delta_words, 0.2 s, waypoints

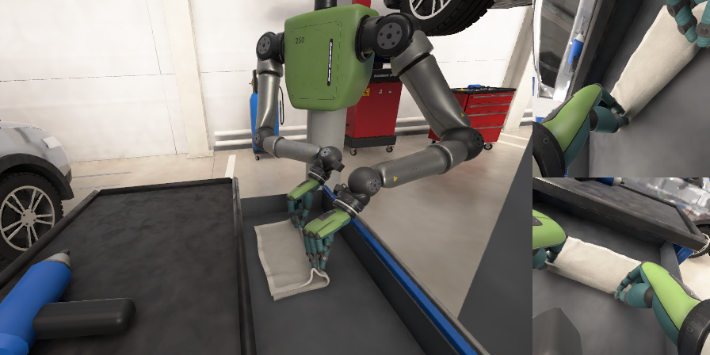R 88 424 614, 0 93 -37, -99 -5 -13, 0, tips 15 45 125, 16 61 126, 7 45 63, -10 43 56, -22 42 51. L 107 424 444, -4 93 -38, 99 9 11, 0, tips 15 -40 125, 16 -55 126, 6 -45 63, -10 -43 56, -22 -42 51. Camera 1163, -2 40 92, 100 4 0

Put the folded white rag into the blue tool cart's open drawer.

R right 0 tipaway 0t500485502i500508502m500498504r500500504l501499503 L near 1t502491494i502510494m500500504r500502503l501502503
